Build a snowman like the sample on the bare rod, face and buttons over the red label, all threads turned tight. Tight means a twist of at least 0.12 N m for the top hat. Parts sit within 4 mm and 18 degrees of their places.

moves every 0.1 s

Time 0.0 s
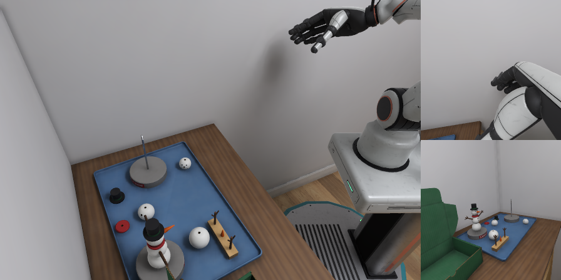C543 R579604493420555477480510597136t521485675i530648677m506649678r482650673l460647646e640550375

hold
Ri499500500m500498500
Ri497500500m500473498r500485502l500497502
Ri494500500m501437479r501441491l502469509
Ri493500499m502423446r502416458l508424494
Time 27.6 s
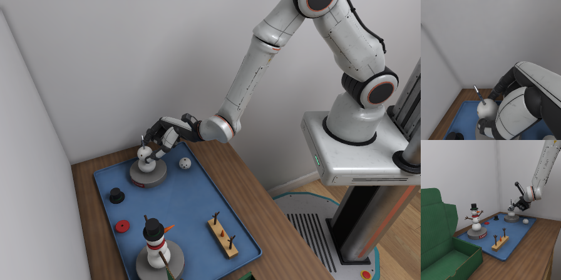C543 R449675429429562467458500591028t522532676i522599678m509564589r486561580l469560572e556547430

R502500501500501499500t500499500i500501500
Rt500499500i500502500
Rt500498500i500502500
Rt500495500i500506500m500499502r500499502l500499502
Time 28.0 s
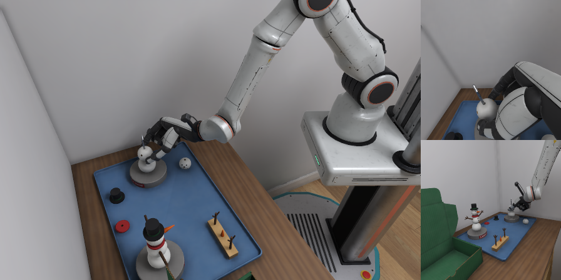C543 R449675429429562467458500591031t522530677i522601678m509564589r486561580l469560572e556547429

Rt500494500i500506500m500499508r500500505l501496504
Rt500496500m500497511r500498505l500498504
Rm500498511r500497509l501498507
Rm500500508
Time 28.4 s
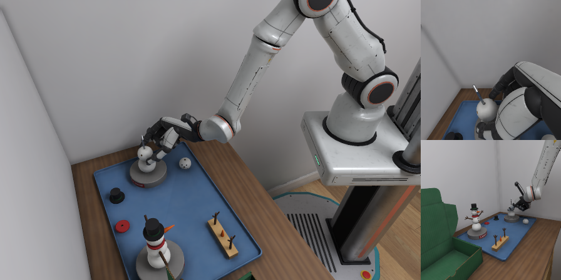C543 R449675429429562467458500591038t522525677i522607678m509561600r486558586l469557577e556547429

Rr500499507l501500503
Rm500501503r500500503l501500502
Rr500500503l501500502
Rl500500502
R502498500l500500502
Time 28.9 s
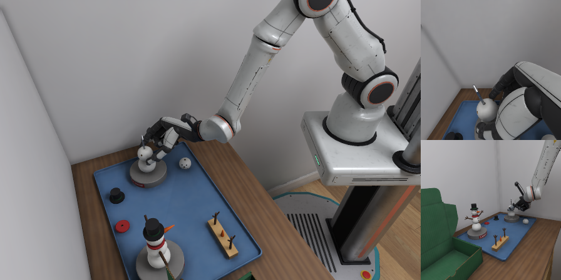C543 R449675429429562467458500591039t522525677i522607678m509562605r486557594l470556583e556547429

R507494502
R514488504t500504500i500497500l501499502
R522482506t500509500i500492500
R526480503502499500500t500513500i500488500
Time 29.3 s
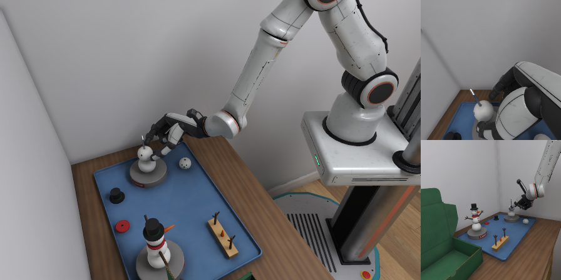C543 R454670430429562467458500591033t522528677i522604678m509562605r486557594l470555585e561542431

R530486486511494497500t500512500i500488500
R532493466521489493500t499510500i500488500
R534496453527486491500t500500499i500497499
R536497449529484490500t500506498i500492498m500500498r500500497l500500498
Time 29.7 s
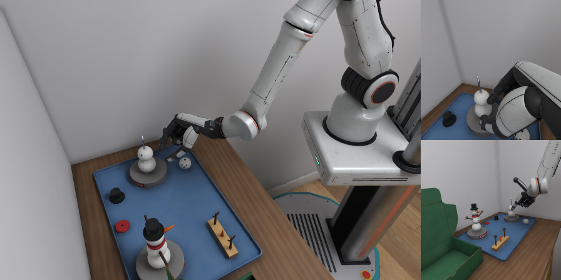C543 R469667419439576477445481582014t521541676i522591678m509562605r486557594l470555585e572536425

R537498449529483490500t500503500i500497500m499500500r499500500l500501500
R537498448529483490500t500501501i500498501l500500501
R537498448528483489500t500500501m500500501r500500501l500500501
R537499448527483488500t500502499i500496499
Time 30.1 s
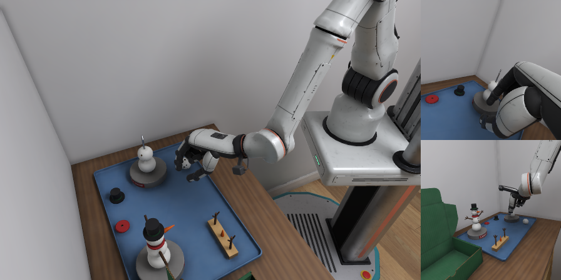C543 R485667398454589501424461552011t521543676i522588678m509562605r485557594l469556585e582533414

R537500448526483487500t501510498i501490497m500500496r500501496l501501497
R537503449526484486500t500501500i500499500m500500501r500500499l501500500
R532510455526486484500t500504499i500497499m500500499r500500499l501500499
R525519462525489482500t499496502i499506502m500500502r500500502l500499502
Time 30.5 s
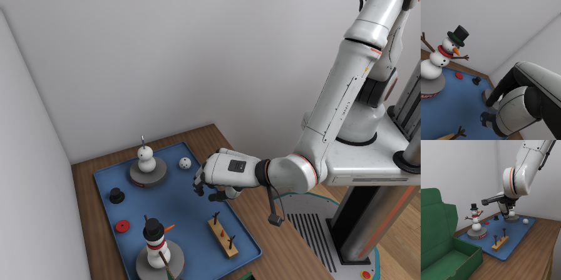C543 R501668379469590530409463517004t522547676i523584677m509562604r486557592l470556584e587535404

R516529472523493481500m500500501
R510534480521495481500i499505501l500500501
R505529490515497484500t500499500
R502521496508499489500
